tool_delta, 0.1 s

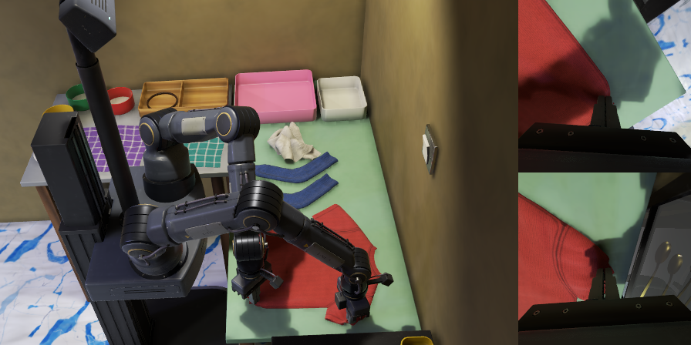R 168 1354 864, 0 100 -1, 27 -1 -96, 2. L -92 1354 937, 0 100 0, -69 0 -72, 1. Base. Camera 1368, -4 68 73, 100 6 0

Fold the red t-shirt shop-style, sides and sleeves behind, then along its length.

R499497503500500500502 L499498503500500500504 B500500500
